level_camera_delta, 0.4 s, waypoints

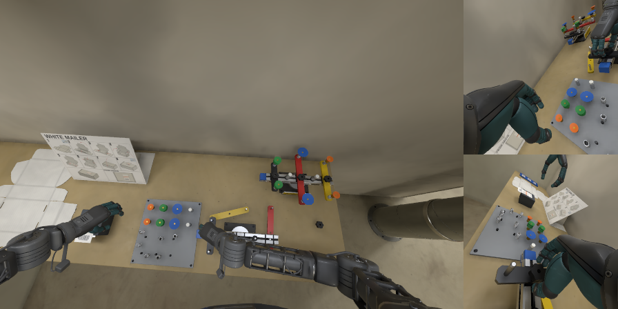R -89 812 -24, 0 100 0, -86 0 52, 41, tips 12 19 124, 24 75 125, 7 74 125, -10 41 61. L -455 697 29, -1 100 1, -56 0 -83, 45, tips 15 -17 124, 21 -77 126, 4 -77 125, -12 -77 122. Base. Camera 1795, 0 92 40, 100 0 0

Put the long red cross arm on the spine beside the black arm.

R530467503500495500502t503499501i499501500m499502500r500499505 L500500500500500500501t500500500i500500500m500500500r500500500 B500500500
